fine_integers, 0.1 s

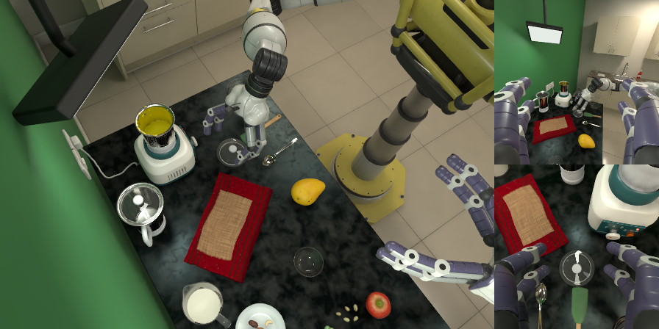R 834 -134 917, 47 13 -88, 26 -97 0, 136, tips 29 -81 235, 29 81 235, -29 81 235, -29 -81 234. L 675 413 1399, 36 -93 -7, -93 -36 8, 202, tips 29 117 235, 29 -117 234, -29 -117 234, -29 117 234. Camera 1149 446 2122, -25 -35 -90, -88 47 6
83436,-13429,91740,-29514,-3925,-7615,13613,2947,-8088,23475,2948,8084,23470,-2948,8066,23465,-2948,-8058,23414,67537,41337,139923,15595,-9807,13740,20170,2949,11687,23452,2948,-11688,23448,-2948,-11689,23448,-2948,11689,23448

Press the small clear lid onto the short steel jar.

83435,-13405,91726,-29514,-3929,-7619,13588,2947,-8078,23477,2948,8064,23475,-2948,8110,23449,-2948,-8115,23372,67535,41339,139924,15595,-9808,13740,20170,2949,11687,23452,2948,-11688,23448,-2948,-11689,23448,-2948,11689,23448
